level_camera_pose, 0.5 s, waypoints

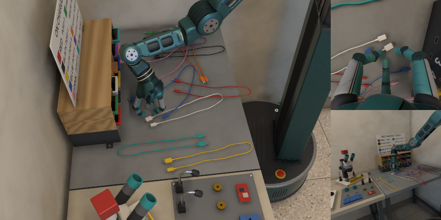R -114 1017 811, -6 100 -4, -84 -3 53, 24, tips 0 -16 153, 26 15 152, -14 8 153. Base. Camera 1058, -5 78 62, 100 6 0
R471754453494600496416497553024t500500500i500500500m500500500 B500500500

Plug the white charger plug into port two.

R472761452493600496416496554024
